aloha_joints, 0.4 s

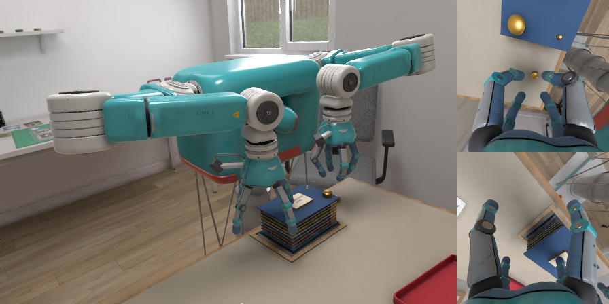R joints 80 77 -69 132 98 -85 -19, 347 -262 951, 0 1 -100, -1 100 1, 126, tips 0 -73 123, 72 0 123, 0 73 123, -72 0 123. L joints 101 24 -76 103 -81 85 -23, 340 -26 961, 1 0 -100, -54 -84 -1, 41, tips 0 28 123, 27 0 123, 0 -27 123, -27 0 123. Torso joints 401. Base. Camera 780 -653 1308, -76 55 -36, 61 79 -8
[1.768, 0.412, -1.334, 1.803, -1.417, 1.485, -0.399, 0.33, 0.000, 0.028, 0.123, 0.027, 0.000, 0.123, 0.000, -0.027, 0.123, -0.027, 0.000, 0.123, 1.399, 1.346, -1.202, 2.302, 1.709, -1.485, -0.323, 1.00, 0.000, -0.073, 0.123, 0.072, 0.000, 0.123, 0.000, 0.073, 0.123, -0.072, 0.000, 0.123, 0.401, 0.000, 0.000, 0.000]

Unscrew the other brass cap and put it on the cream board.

[1.770, 0.334, -1.276, 1.673, -1.424, 1.552, -1.242, 0.33, 0.000, 0.027, 0.123, 0.027, 0.000, 0.123, 0.000, -0.027, 0.123, -0.028, 0.000, 0.123, 1.401, 1.337, -1.208, 2.301, 1.701, -1.494, -0.316, 0.93, 0.000, -0.073, 0.123, 0.072, 0.000, 0.123, 0.000, 0.067, 0.125, -0.072, 0.000, 0.123, 0.401, 0.000, 0.000, -0.001]
